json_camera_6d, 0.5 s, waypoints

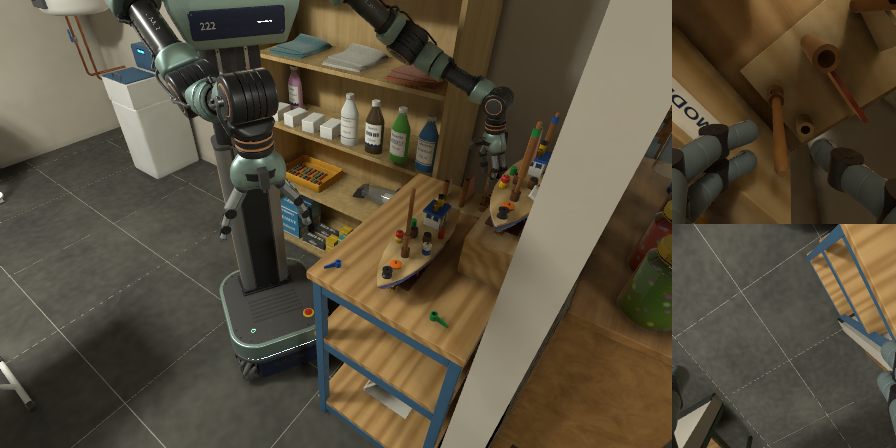R -127 0 704, 0 79 62, 92 -24 31, 126, tips 0 -75 146, 12 74 147, -12 74 147. L 492 -164 1244, 14 77 62, -21 -59 78, 36, tips 0 27 145, 12 -25 146, -12 -26 146. Base. Camera 785, 0 -79 -62
{"right": {"position": [-0.127, 0.000, 0.704], "rotation": [-0.389, -0.569, 0.724, 0.921, -0.241, 0.306], "gripper": 0.126, "thumb": [0.000, -0.075, 0.146], "index": [0.012, 0.074, 0.147], "middle": [-0.012, 0.074, 0.147]}, "left": {"position": [0.492, -0.164, 1.244], "rotation": [-0.967, 0.240, -0.083, -0.214, -0.590, 0.779], "gripper": 0.036, "thumb": [0.000, 0.027, 0.145], "index": [0.012, -0.025, 0.146], "middle": [-0.012, -0.026, 0.146]}, "base": [0.000, 0.000, 0.000]}

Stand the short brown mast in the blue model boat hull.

{"right": {"position": [-0.127, 0.001, 0.703], "rotation": [-0.389, -0.571, 0.723, 0.921, -0.241, 0.305], "gripper": 0.126, "thumb": [0.000, -0.075, 0.146], "index": [0.012, 0.074, 0.147], "middle": [-0.012, 0.074, 0.147]}, "left": {"position": [0.491, -0.135, 1.258], "rotation": [-0.967, 0.242, -0.081, -0.213, -0.590, 0.778], "gripper": 0.036, "thumb": [0.000, 0.028, 0.145], "index": [0.012, -0.026, 0.146], "middle": [-0.012, -0.026, 0.146]}, "base": [0.000, 0.000, 0.000]}
